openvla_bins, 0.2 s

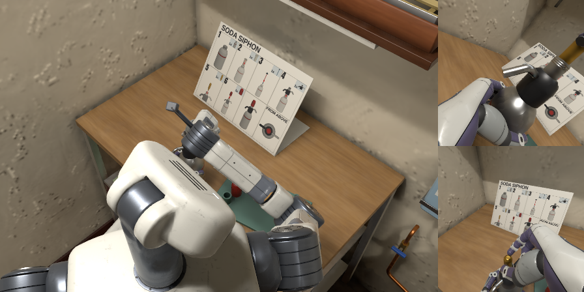R -85 -47 1302, -47 24 85, 57 -65 50, 11, tips 15 29 125, 15 65 126, 6 45 64, -10 41 56, -22 41 51. L -77 52 1431, 88 -15 46, 42 70 -57, 71, tips 15 -5 125, 21 -90 126, 4 -91 126, -13 -92 121, -27 -92 108. Base. Camera 1240, -1 -64 -77

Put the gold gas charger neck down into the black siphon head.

135 125 115 128 128 128 54 128 126 128 128 131 128 128 126 131 128 128 131 127 127 131 128 128 128 128 128 128 148 128 129 128 128 127 128 128 128 128 128 127 128 128 128 128 128 128 128
